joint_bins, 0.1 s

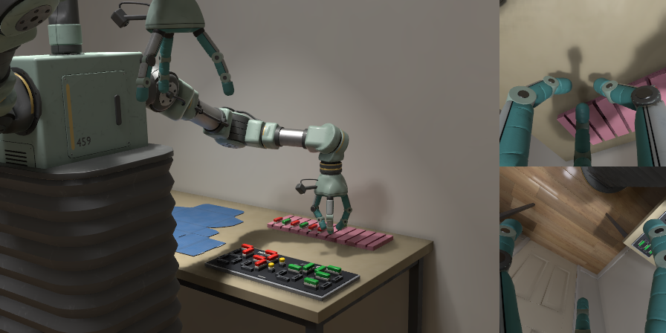R joints 119 23 -78 103 -106 133 129, 382 -65 507, 0 0 -100, 0 100 0, 142, tips 0 -82 147, 71 41 147, -71 41 147. L joints -19 64 20 88 100 -107 18, 287 626 69, 0 -1 -100, -100 9 0, 30, tips 0 23 147, 20 -12 146, -20 -12 146. Torso joints 456. Base. Camera 1074 -830 590, -57 79 -21, 81 58 -3

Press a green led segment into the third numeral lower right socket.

128 128 128 128 128 128 128 255 128 128 128 128 128 128 128 128 128 137 130 128 105 126 130 107 54 128 128 128 128 128 128 128 128 128 128 128 128 128
